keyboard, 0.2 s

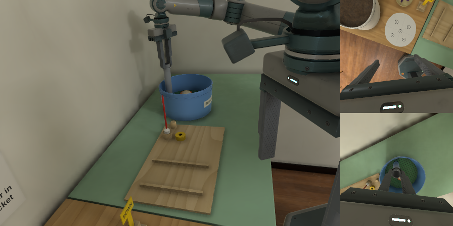R -52 339 1110, 0 100 0, 75 0 66, 31. L 144 258 250, 0 100 0, -20 0 98, 128. Base. Camera 574, -5 47 88, 99 10 0

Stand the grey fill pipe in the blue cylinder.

R> f11 w1 x10
